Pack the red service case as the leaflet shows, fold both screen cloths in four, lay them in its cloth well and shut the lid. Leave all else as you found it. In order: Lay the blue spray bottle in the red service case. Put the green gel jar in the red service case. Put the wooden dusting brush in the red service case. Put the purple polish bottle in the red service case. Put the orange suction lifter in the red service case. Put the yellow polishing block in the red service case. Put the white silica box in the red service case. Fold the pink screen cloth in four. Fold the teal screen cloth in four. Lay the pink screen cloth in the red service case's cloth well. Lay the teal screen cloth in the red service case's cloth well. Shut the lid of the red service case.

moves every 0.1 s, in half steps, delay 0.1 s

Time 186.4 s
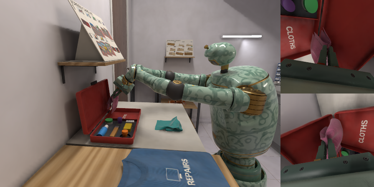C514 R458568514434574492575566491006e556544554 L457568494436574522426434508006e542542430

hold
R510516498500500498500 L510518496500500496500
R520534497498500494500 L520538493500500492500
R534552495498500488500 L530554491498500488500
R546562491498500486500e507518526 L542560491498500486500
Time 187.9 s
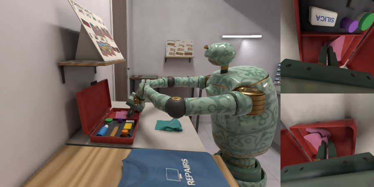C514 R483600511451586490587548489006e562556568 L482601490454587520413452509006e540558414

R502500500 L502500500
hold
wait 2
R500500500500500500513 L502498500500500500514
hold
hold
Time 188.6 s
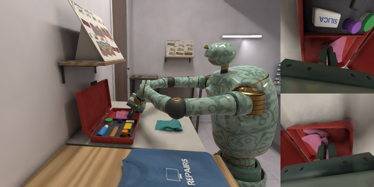C514 R484601511451587490587548489019e562557568 L483601490454587520413452509008e540558414

hold
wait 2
R504488500 L504490500
R512472498 L512474498
R528458495500500498500 L528458493500500498500
R546448489500500496500 L546448487500500496500
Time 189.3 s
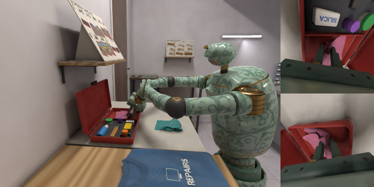C514 R484598511451587490587548489020e562555568 L484599490455587520413452509020e540557413

R569456478500500492500 L569456476500500492500
R589476466498500486500 L591478464498500486500
R601492461498500482500 L603494457497500480500
R607500457499500478500 L607500455497500478500
R609500457499500478500 L609500453497500478500
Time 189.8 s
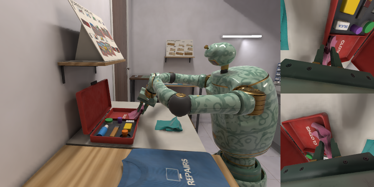C514 R502590505458590489591541489019e564547572 L501591484461590520409459510020e540550401

R611498457499500478500 L609500453497500478500
R611500457499500478500 L611500453497500478500
R611500455499500478500 L611500453497500478500
R609498457499500478500 L609500453497500478500
R607498457499498478500 L609500453497500478500
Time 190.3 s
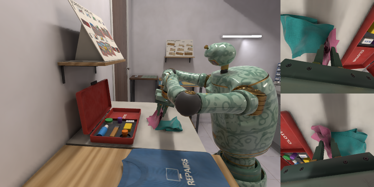C514 R534590492478597488597521488019e563539569 L534590470481597518403479510020e544544387

R597502461498498482500 L597502459497500480500
R581506468498500484500 L579508466498500484500
R555516479498500488500 L555518477498500488500
R526528491 L528528489
R510526496 L510526498
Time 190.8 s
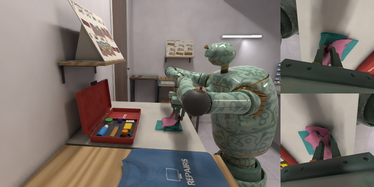C514 R557591482492599487599506489019e561535562 L556592460495599516401493511020e547542379

R504512498 L504512500
L502502498500500498500
hold
hold
hold
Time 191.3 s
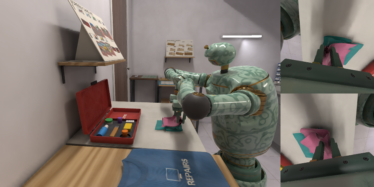C514 R559595482493599486599505489019e560537562 L558596459497599516401495511020e547544379

hold
L500500500
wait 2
L500498500
hold
R502498500500500500528 L502498500500500500528
R506488498 L506488500
R508480498 L510480498
R510486496498502500500 L510484498500500502500
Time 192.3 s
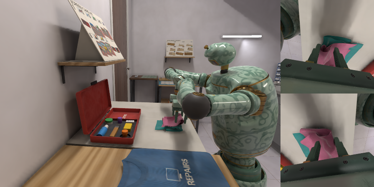C514 R559594482493599486599505489048e560536562 L558595459497599516401495511048e547543379

R510496496 L508494498
R506508498 L506508500
R502518500 L504518500
L502514500
R502504500
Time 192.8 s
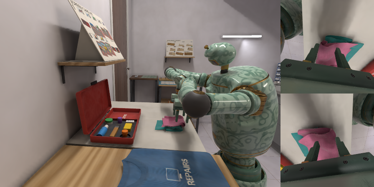C514 R561594481493599486599505488047e560536562 L559595459496599516401494511048e547543379

hold
hold
R500488500 L500490498
R500480500500498500500 L502482498498500500500
R502486498 L502486500
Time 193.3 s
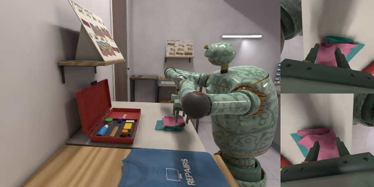C514 R561595481493599486599505488047e560536562 L560596459496599516401495511048e547543379

hold
R500508500 L500510500
R500516500 L502518498
R502512500 L502512500
hold
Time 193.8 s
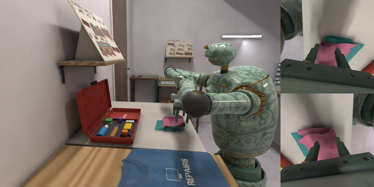C514 R560594481494599485599505489047e560536561 L559595459496599515401495511048e547543379

R502500500
hold
R500498500
R502490500 L502488500
R502482500 L504480498
R504486500502500500500 L504484500
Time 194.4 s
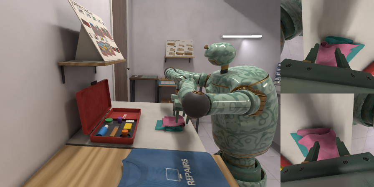C514 R561594481494599485599505489047e560536561 L560595459496599515401495511048e547542379

R502496500 L502496500500502498500
R500508500 L500510500
R502516500 L502518500
R502512500 L502512500
R502504500
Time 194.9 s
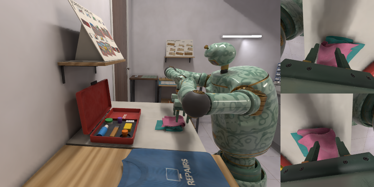C514 R561594481494599486599505489047e560536561 L560595459498599515401496512048e547543379

hold
L502500500
R502500500498500502500 L502500500500498502500
R506500502494502510500 L504500504498498510500
R510500504492502518500 L506500506494498518500
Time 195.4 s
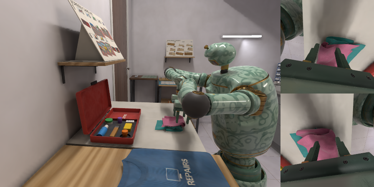C514 R561595481492599485599506488047e560536561 L560596459496599515401494511048e547543379

R512504504489502524500 L508504508491498524500
R512510504489502526500 L506508510491496526500
R506516502493502520500 L500516506493498520500
R498520502498500512500 L496522502498500514500
R492524500500500508500 L494524500500500510500
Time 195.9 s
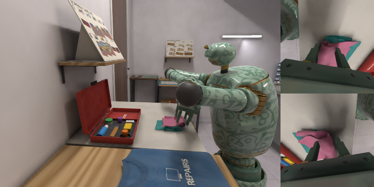C514 R563598482473594478596525485047e561538564 L561599461476597508404475510048e544537390

R492522500502500508500 L494522502502500508500
R498512500 L496512502
R500504500500500502500 L500504498500500502500
hold
hold
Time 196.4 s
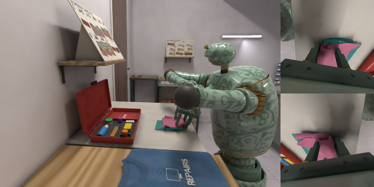C514 R562602482468592479595529486047e560542563 L560603461471595508405470510048e543540392

L500498500
hold
hold
R502502500 L504502502
R502504500
L502502500
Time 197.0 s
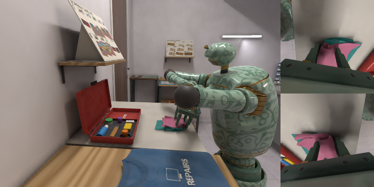C514 R562603482468592479595529486047e560542563 L560603461471595508405470510048e543539392

hold
hold
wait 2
R502500500500502500494 L502498500500500500494
hold
R500500500500500500494 L502500500500500500494
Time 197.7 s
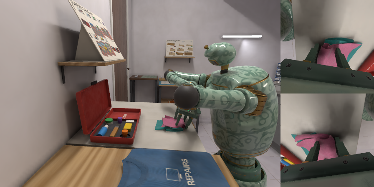C514 R562603482468592479595529485041e560542563 L560604461471595508405470510044e543540393

L500500500500500500494
R502498500500500500494 L500500500500500500494
R502498500 L502498500500500500494
R502500500500500500494 L502498500500500500494
R500500500 L502500500500500500494
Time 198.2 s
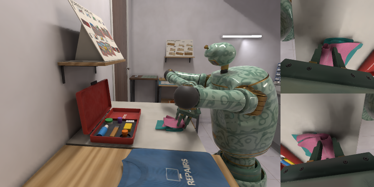C514 R562603482468592479595529485030e560542563 L560604461471595508405470510030e543540393

R500500500500500500494 L500500500500500500494
L500500500500500500494
R502498500500500500494 L502498500500500500494
L502498500500500500494
R500500500500500500495 L500500500500500500495
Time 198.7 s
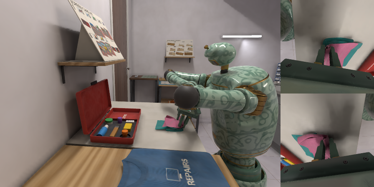C514 R562603482468592479595529485013e560542563 L560604461471595508405470510015e543540393

R500500500 L500500498500500500496e500510496
R502500500500500500497 L500500498500500500497
hold
L502500500500500500497
R500498500
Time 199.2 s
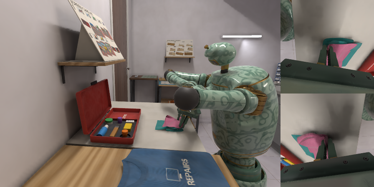C514 R562603482468592479595529485006e560542563 L560604461471595508405470510006e543541392

R500496500500500500497 L500496500
R500494500500500500504 L500494500500500500504
R502488500502500500504 L502488500
R502480500 L502480500
R502480500 L502480500
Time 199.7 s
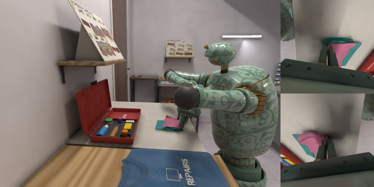C514 R562602482468593479595529485006e560541563 L560602461471595509405471510006e543540392

hold
hold
hold
hold
hold
R496478498498500494500 L496478502498500494500
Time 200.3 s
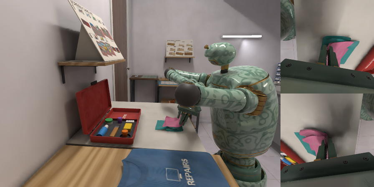C514 R562599482468593480595529485006e560538563 L560600461471595509405471510006e543537392

R488454498498500486500e512480518 L490454504498500486500
R480432501498500486500e517468520 L482432506498500484500
R472418503498500488500e519460521 L472416503498500488500
R466410503500500492500e518456514 L466408503498500492500
R462410505500500496500 L464408505
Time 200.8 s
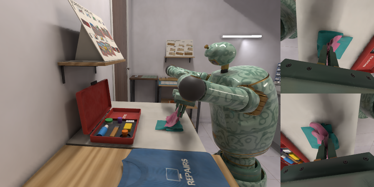C514 R557585483478595478597519485006e564531567 L556586462481598507402481510006e546529388

R456412509500500498500 L458412509
R448418513 L448420515
R433442524502500506500 L433440524502500506500
R421466534502500512500 L421464534502500512500
R415482540502500516500 L415482542502500516500e481514542
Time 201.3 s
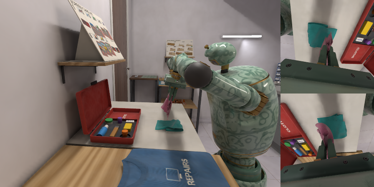C514 R544563486479595478597518485006e568522569 L542564465482598507402481510006e550519389

R411490544502500518500e502514510 L411490546502500518500e479522545
R411494546502500518500e500528516 L411494546502498518500e481522548
R413492544502500518500e496534512 L411492544503498520500
R411496544502502518500e494534508 L411496544503500520500
R409498540501502520500 L409498542503500520500
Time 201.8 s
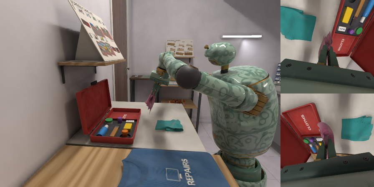C514 R522560497467592479594531486006e568529573 L520560476470595508405469510006e545523402

R409500536503500520500 L409500538503500522500
R409502534503500522500 L407502536503500524500
R407504528501500522500 L405504532503500524500
R405508526501500522500 L405508530501500522500
R405512524501500520500 L403512525501500522500
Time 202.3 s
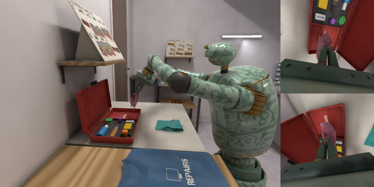C514 R496560508451585481587547486006e565537572 L495560487454588510412453509006e542531415

R405516520501500520500 L403516523503500520500
R406518512502500518500 L406520518504500518500
R410522508502500514500 L410522514502500516500
R426520506502500512500 L426520510502500512500
R448514503 L448514507502500510500
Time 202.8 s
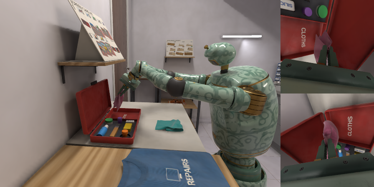C514 R467565514438576482578561488006e559545562 L466565493440579512421439508006e542538431

R474504499500502506500 L474506503
hold
hold
L502498502
hold
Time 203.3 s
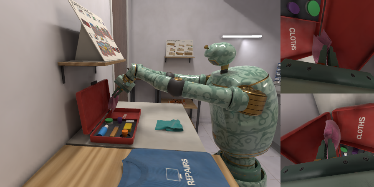C514 R460567514435574483576564487006e557547558 L459567494437577512424436507006e544540437

hold
hold
hold
R500496498
L504498500
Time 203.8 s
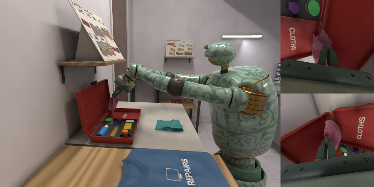C514 R460567514435574483576564487006e557547558 L459567494437577512424436507006e544540437

hold
L502498500
hold
hold
hold
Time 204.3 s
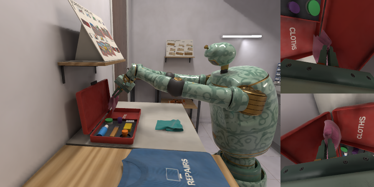C514 R460567514435574483576564487006e557547557 L459567494437577512424436507006e544540437

hold
hold
hold
hold
hold
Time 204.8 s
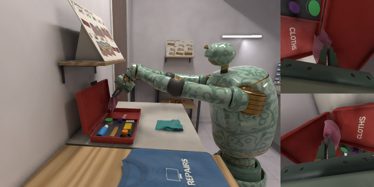C514 R460567514435574483576564487006e557547557 L459567494437577512424436507006e544540437

hold
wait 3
R510518498500498496500 L506516498498500498500
R518540498500498492500 L512536496498500494500
R526556499500500490500 L522554495498500490500
R538564495500500488500e509522522 L536566493498500486500e489528466
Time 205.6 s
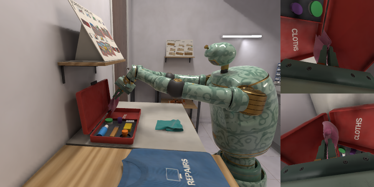C514 R462571514437576483578562488006e557549558 L460571494438578512422437508006e543542436

R548566493498500486500 L548566493500500486500
R554562493498500486500 L552562493498500488500
R550556495498500488500 L550558495498500488500
R544548497498500490500 L544550497498500488500
R540544495498498492500 L538544495498500490500
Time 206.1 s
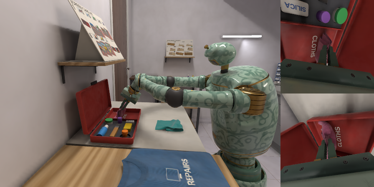C514 R472587513445582482584553487006e561556566 L471587492447584511416446508006e541550426

R534540495500498492500 L534542495500500492500
R530536497500500492500 L528536497500500494500
R526528499500500494500 L524530497498500494500
R516516498 L516514498
R506504498500500498500
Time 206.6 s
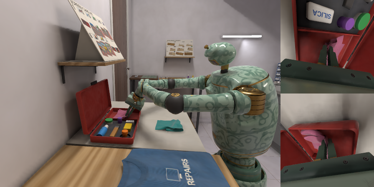C514 R482600512452586481588546487006e563561570 L480600491454588510412453509006e540556421

hold
hold
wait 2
L500500500
L500500498
hold
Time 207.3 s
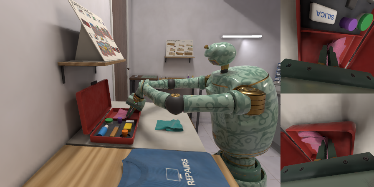C514 R483600512453586482588545487006e563561570 L481600491454588510412454509006e540556421

hold
hold
R500498500500500500538 L502498500500500500538
hold
hold
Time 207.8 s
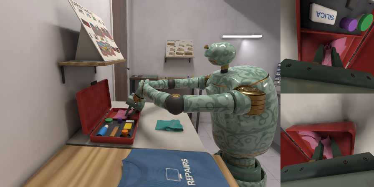C514 R483600512453586481588545487038e563561570 L481601491454589510412454509038e540556421

R502498500 L500498500
hold
hold
R506492502 L506490498
R512478504 L512478498
R520462507 L520462497
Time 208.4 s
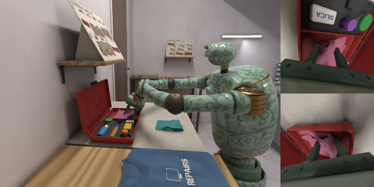C514 R484599512453586481588545487044e563560570 L481599491454588510412454509044e540556421

R528450511 L528448495
R530448511 L528446493e498464482
R524458509 L522456495e500468484
R514474506 L514474496
R506490502500500500500 L506490498
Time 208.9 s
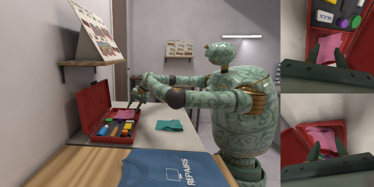C514 R490587514453586481588546487044e566554575 L488587489454588510412453509044e540548417

hold
hold
R518488496500500500504 L518488496500500500504
R538480491500500498500 L538480493502502498500
R563482480500500492500 L565482480502502492500
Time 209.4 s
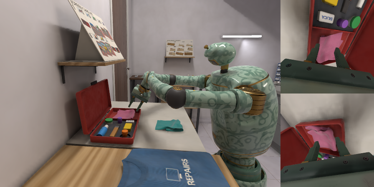C514 R493586514453586481588545487048e567553577 L490586489455589510412454509048e540547416

R585492464502500486500 L587494466500500486500
R599502453502500482500 L601504457500500482500
R607508449503500480500 L609510453503502478500
R609510447503500478500 L611514451503502476500
R609510447503500478500 L611514451503502476500
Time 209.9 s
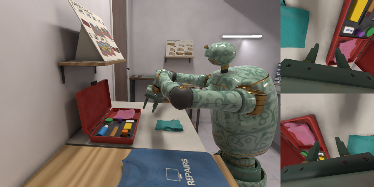C514 R518585503465592483594533487048e568547578 L516585479468594513406467509048e541543401

R609510447503500478500 L613514451501502476500
R609510447503500478500 L613512451501502476500
R609510447503498478500 L611512451501502478500
R605508447501498478500 L609512453503502478500
R589510456501500480500 L593514460501502480500
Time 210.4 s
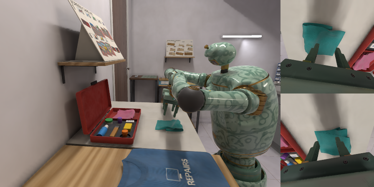C514 R547588488484597485598515488048e564539570 L546589465487598515402485511048e545540386

R571516466502500484500 L573518470500502484500
R543526479500500490500 L542528483500500490500
R518532490 L518534492500500494500
R506522496 L506522498
hold
